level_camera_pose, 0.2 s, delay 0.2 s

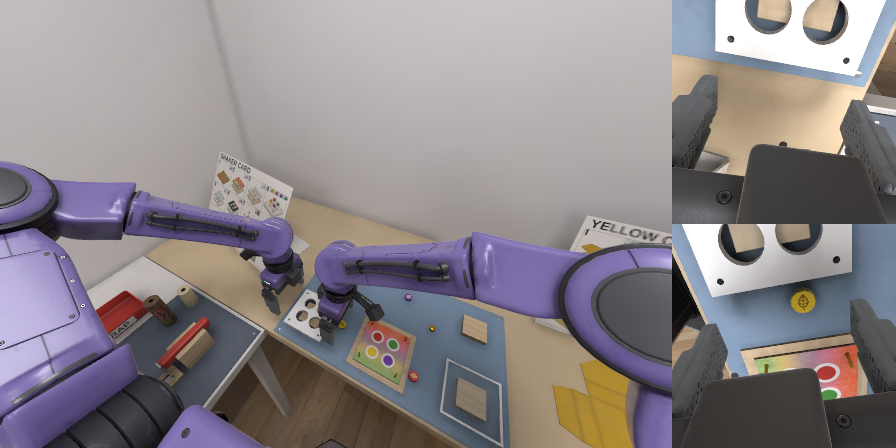R 6 530 271, 0 100 0, 47 0 88, 94. L -131 530 343, 0 100 0, -47 0 -88, 94. Base. Camera 590, 0 64 77, 100 0 0
R502632318500600500547500588094 L467633336500600500453500412094 B500500500

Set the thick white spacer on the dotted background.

R501637318500600500547500588094 L467637336500600500453500412094
